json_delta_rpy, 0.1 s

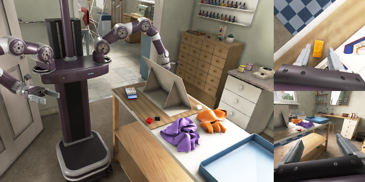R 312 -205 991, 76 65 -7, 65 -73 21, 94. L 234 675 871, 26 21 -94, 64 -77 0, 48. Base. Camera 1285 -288 1549, -74 47 -49, 51 86 5

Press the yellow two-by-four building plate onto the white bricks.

{"left": {"position": {"x": 0.6, "y": 0.6, "z": -10.6}}}
